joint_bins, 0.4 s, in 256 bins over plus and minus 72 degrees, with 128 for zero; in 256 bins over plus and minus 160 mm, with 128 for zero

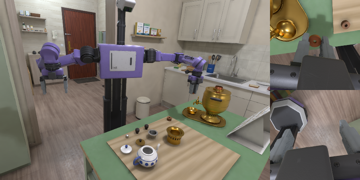R joints 142 115 55 132 -36 -148 82, 320 -430 283, 0 0 -100, 0 -100 0, 94. L joints 101 99 79 116 -56 -110 50, 386 466 242, 1 -1 -100, -4 -100 1, 25. Torso joints 839. Base. Camera 1149 -284 578, -88 34 -34, 34 94 6

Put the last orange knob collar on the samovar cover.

128 128 128 128 128 128 128 255 135 127 136 103 141 105 101 28 128 128 128 128
